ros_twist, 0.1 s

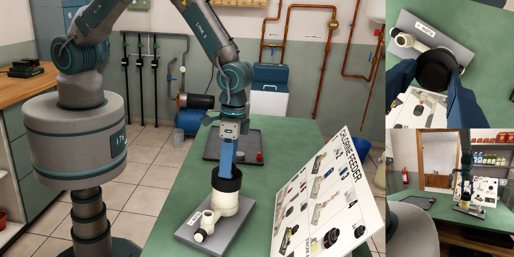R 568 -212 949, 1 0 -100, 11 99 0, 57. Camera 576 -982 1386, -13 91 -40, 99 16 3

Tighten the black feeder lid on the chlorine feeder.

twist: {linear: {x: -0.051, y: -0.014, z: 0.003}, angular: {x: 0.02, y: -0.01, z: 1.99}}
gripper: {position: 0.057}
